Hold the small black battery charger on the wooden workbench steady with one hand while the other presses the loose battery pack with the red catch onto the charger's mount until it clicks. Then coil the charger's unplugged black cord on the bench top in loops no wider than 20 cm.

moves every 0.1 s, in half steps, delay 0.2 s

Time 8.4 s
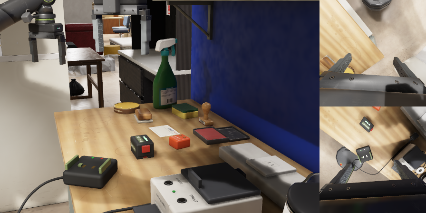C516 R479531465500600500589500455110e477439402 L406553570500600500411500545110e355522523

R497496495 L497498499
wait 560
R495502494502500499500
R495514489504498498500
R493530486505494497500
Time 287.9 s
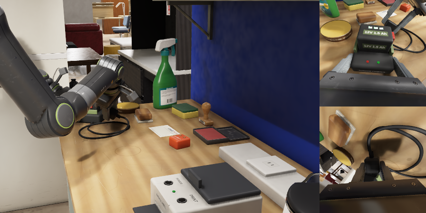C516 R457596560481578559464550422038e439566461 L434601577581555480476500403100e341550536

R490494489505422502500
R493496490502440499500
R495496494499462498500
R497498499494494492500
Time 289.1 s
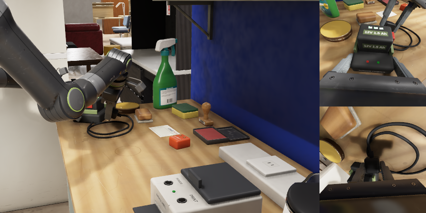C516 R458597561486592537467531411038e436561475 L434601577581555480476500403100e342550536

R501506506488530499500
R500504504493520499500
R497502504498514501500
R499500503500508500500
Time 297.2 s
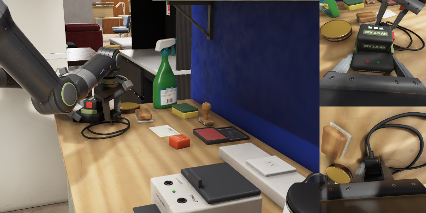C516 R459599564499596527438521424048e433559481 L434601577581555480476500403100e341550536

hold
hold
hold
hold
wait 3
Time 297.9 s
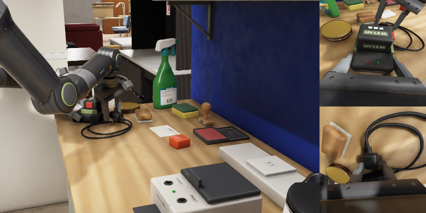C516 R459599564499596527438521424047e433559481 L434601577581555480476500403100e342550536

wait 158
R499498498500500500505 L496496497500500500510
hold
hold
hold
R497498499500500500509
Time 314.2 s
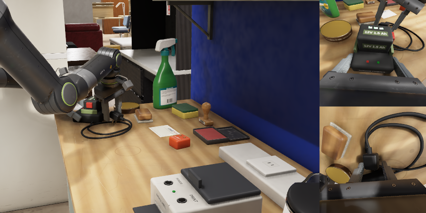C516 R459599564499596527438521424052e433559481 L434601577581555480476500403109e342550536

hold
R496498497502500499509
hold
R497498499500500500509
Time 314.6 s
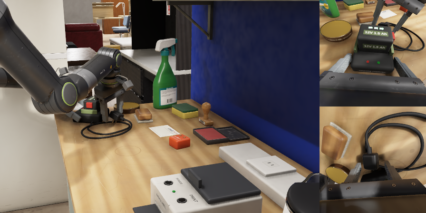C516 R459599564499596527438521424068e433559481 L434601577581555480476500403110e342550536

R497496499
R497496499500500500503
hold
hold
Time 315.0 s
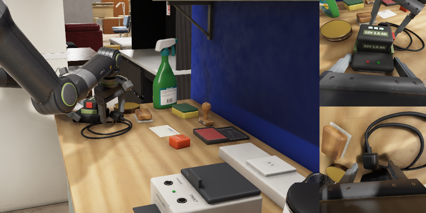C516 R459599564499596528438521424082e433559481 L434601577581555480476500403110e342550536

hold
R499494498 L496496495
R499486498 L492494497
R497476499 L486490498
R499464498 L476484500
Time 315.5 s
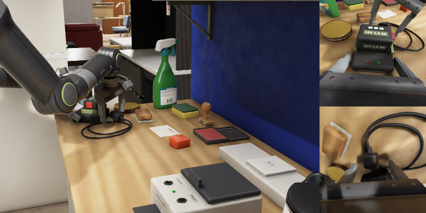C516 R459598564499596528438521424082e433559481 L434601577581555480476500403110e341550536

R502454495501500497500 L466476503
R504446485505502493500 L455468508
R508442470509502491500 L445462511
R513440452515502489500 L439458511
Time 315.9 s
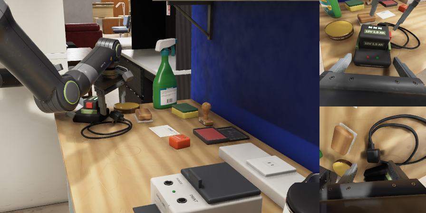C516 R460588563501596530438524425082e435558481 L427597579581555480476500403110e336556533

R515438439519502484500 L434454514
R516438432522502481500 L428450517
R518438431522502481500 L425448518
R516444437518502482500 L425446520
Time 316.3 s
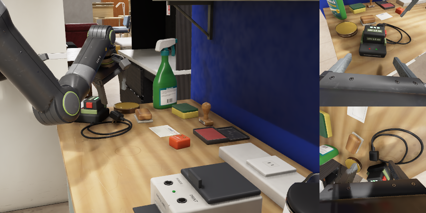C516 R464575550513590542441541431082e437564468 L412587583581555480476500403110e325561533

R515454448515502486500 L425448520499500498500
R510468464511502490500 L433454518
R505480478508502494500 L444462513
R501490488 L460474510
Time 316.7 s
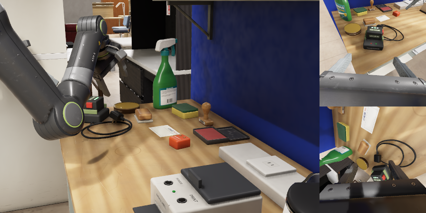C516 R467564539523582553445556437082e442566455 L396575587581555480476500403110e313562538

R500496496 L474482506
hold
hold
hold
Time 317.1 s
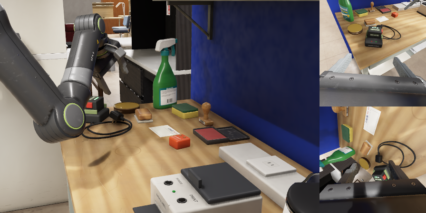C516 R467563538524581554446557439082e443566453 L390571589581554480476500403110e308561540

hold
hold
L500500500
hold
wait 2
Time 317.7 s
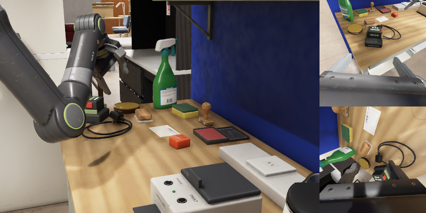C516 R467563537524581554446557439082e443566453 L391572590581554480476500403110e309561540

hold
hold
hold
hold
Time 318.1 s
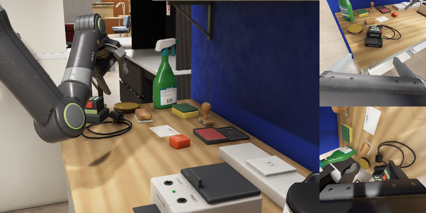C516 R467563538524581554446557439082e443566453 L391572589581554480476500403110e309561540

hold
hold
hold
hold
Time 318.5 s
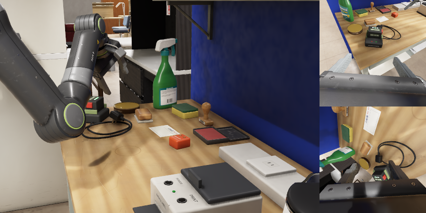C516 R467563538524581554446557439082e443566453 L391572589581554480476500403110e309561540

done
